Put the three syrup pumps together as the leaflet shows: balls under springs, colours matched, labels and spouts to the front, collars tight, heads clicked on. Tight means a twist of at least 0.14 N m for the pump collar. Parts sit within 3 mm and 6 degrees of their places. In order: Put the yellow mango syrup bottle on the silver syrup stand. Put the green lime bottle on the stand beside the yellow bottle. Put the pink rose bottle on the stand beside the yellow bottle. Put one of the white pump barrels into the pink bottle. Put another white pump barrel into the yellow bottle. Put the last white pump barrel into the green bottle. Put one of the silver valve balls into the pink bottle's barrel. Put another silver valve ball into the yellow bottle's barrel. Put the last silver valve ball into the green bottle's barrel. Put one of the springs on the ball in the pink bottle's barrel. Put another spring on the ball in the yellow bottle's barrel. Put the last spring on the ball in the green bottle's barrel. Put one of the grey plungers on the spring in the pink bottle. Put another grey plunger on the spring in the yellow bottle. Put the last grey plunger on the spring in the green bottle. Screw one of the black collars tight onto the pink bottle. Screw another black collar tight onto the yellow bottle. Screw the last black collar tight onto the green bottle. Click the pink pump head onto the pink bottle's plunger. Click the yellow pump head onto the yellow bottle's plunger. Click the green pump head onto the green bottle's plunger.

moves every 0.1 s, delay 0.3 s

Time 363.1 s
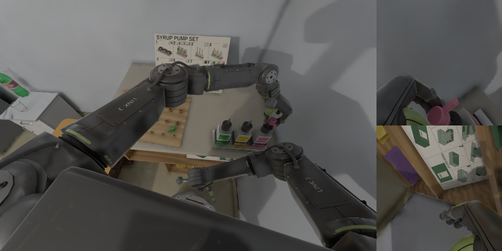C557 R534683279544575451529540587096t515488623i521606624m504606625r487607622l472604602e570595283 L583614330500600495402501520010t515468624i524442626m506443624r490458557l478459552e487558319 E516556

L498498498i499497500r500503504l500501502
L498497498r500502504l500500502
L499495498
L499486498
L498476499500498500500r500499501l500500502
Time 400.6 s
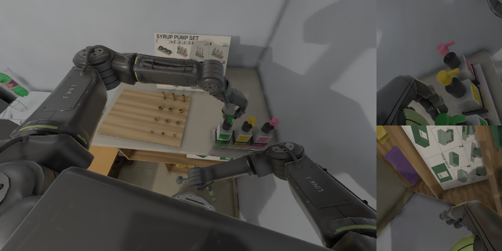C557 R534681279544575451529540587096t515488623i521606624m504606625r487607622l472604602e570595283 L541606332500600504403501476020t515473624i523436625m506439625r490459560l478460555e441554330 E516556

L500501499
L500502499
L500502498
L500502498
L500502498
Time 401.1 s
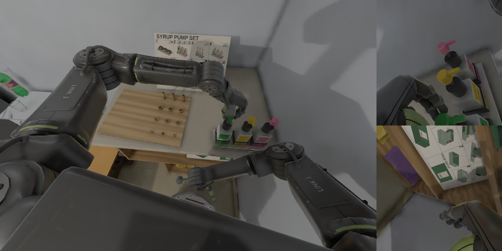C557 R534681279544575451529540587096t515488623i521606624m504606625r487607622l472604602e570595283 L541606333500600505403501474020t515473624i523436625m506439625r490459561l479460555e441554330 E516556

L500501499
hold
hold
L501500499t500497499m500502499
L501499499t500499500m500501500
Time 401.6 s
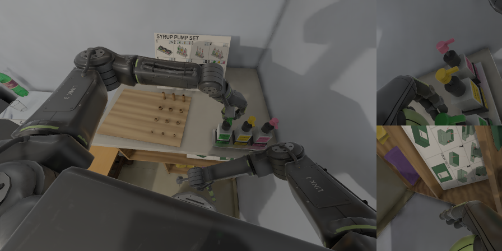C557 R534681279544575451529540587096t515488623i521606624m504606625r487607622l472604602e570595283 L542608333500600505403501474020t515473624i523436625m506439625r490459561l479460555e441554330 E516556

Lt500501500i500499500m500499500
L500498499t500503500i500496500m500497500
L500497499t500505500i500494500m500494500
L501494499t500510500i500491500m500486500r500500502l500500502
L501487498t500506500m500489500r500501503l500501502
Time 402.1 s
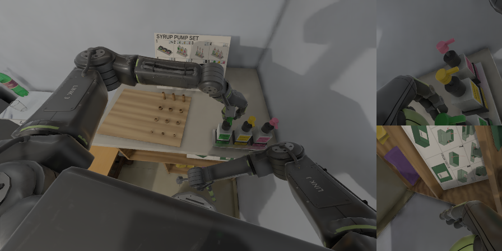C557 R534681279544575451529540587096t515488623i521606624m504606625r487607622l472604602e570595283 L542607333500600505403501474021t515473624i523436625m506438625r490459561l479460555e442554330 E516556

L505481498500501500500l500501503
L518478497500504501500i500498501r500501503l500500502
L532478496500507501500l500500502
L546482494500508501500e546488499
L555488493499509501500
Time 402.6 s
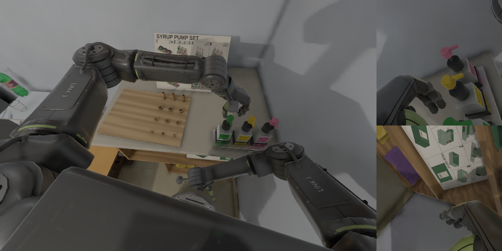C557 R534681279544575451529540587096t515488623i521606624m504606625r487607622l472604602e571595283 L544602332500600505403501476041t515482624i523426625m506425625r490459564l479461558e443552330 E516556

L559494493499509500500
L557500493500509500500
L548506493500508500500
L536512495500507500500
L520516498501504500500
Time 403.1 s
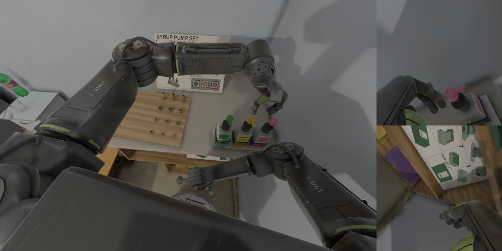C557 R534682279544575451529540587096t515488623i521606624m504606625r487607622l472604602e570595283 L567596330498600503401498490042t515482624i523425626m506425625r490460566l478461559e467549328 E516556

L506515499501502499500
L499509500e501503500
Le500500500
hold
L499499499
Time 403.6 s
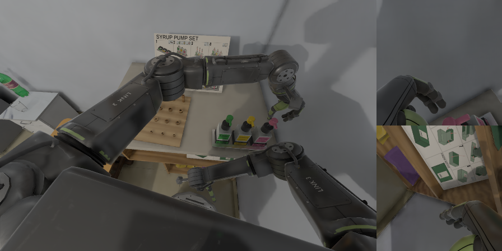C557 R534682279544575451529540587096t515488623i521606624m504606625r487607622l472604602e570595283 L584602328497600503400497501042t515482624i523425626m506425625r490460566l478461559e485554321 E516556

L499502499t500495500i500506500m500505500
L499503499
L499506499t500495500i500506500m500505500
L499508499t500496500i500506500m500505500
L499507499t500497500i500506500m500505500
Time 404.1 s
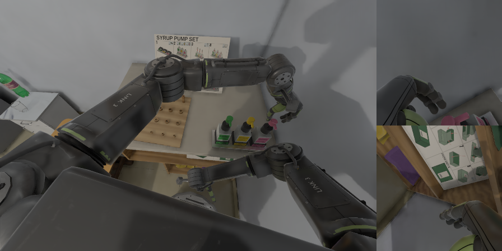C557 R534683279544575451529540587096t515488623i521606624m504606625r487607622l472604602e569595283 L584604328498600504400498501040t515481624i523426626m506426625r490460566l478461559e485555321 E516556

L499506499t500496500i500507500m500505500
L499504499t500496500i500507499m500505500
Lt500496500i500507499m500505500
Lt500501500i500501499m500505500
Lm500505500
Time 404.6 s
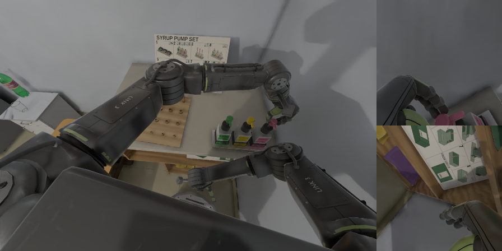C557 R534683279544575451529540587096t515488623i521606624m504606625r487607622l472604602e570595283 L584609328498600504400498501023t515474624i524437626m506435625r490460566l478461559e485557320 E516556

Lt501497500i500502500m500501500
Lt501490498i499504499m500501499l500500499
Lt501488497i499505499m500502498r500500497l501500497
hold
Lt501490498i499507498m500505498r500500497
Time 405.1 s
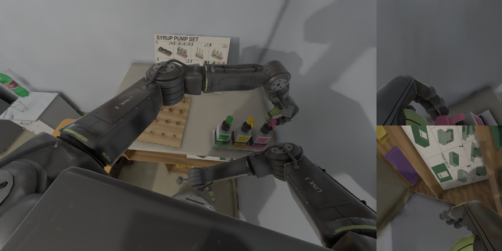C557 R534683279544575451529540587096t515488623i521606624m504606625r487607622l472604602e570595283 L584609328498600504400498501021t515475625i524439626m506439626r490460566l478461559e485558320 E516556

Lr500500497l501499498
L499498499l501499498
L499496499501500500500t501489498r500500497l500500498
L499495500r500500497l500500498
L499495500501500500500t501488497l500500498
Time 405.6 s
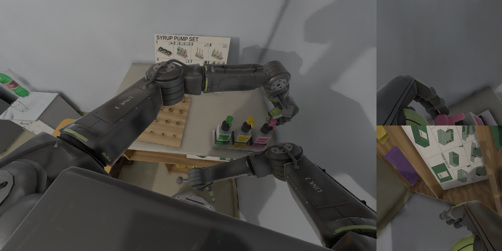C557 R534683279544575451529540587096t515488623i521606624m504606625r487607622l472604602e570595283 L584609328498600504400498501019t515473624i524439626m507439625r490460562l479460556e485558320 E516556

L499495499501501500500r500499497l500499498
Ll500499498
L499498499501501500500i499507498
Lm499505498r499499499l500499499
L499500499t502488497
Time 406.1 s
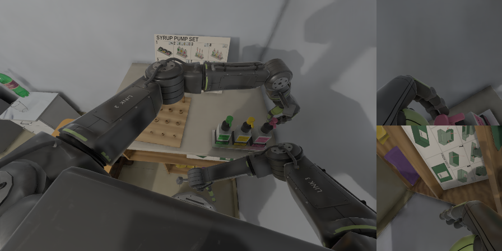C557 R534683279544575451529540587096t515488623i521606624m504606625r487607622l472604602e570595283 L584607328497600505400497502019t515473625i524439626m507439625r491459558l479460552e485557321 E516556

L499501499t502487497r499498499
L499502499i498508498
L499502499m500506498
L499502499
hold
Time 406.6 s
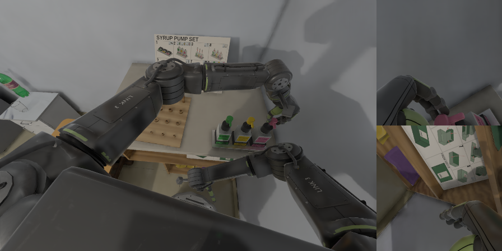C557 R534683279544575451529540587096t515488623i521606624m504606625r487607622l472604602e570595283 L584608328497600506400497502019t515473624i524439626m506439625r490458556l478458551e485557320 E516556

hold
L498500499499497499500t501488497i499507497m500505498
L498500499498495498500t501490498i499506498m500504499
L498500499499494498500t501492498m500503499
L498499499499495498500t501493499i499505499r500500501l500500501
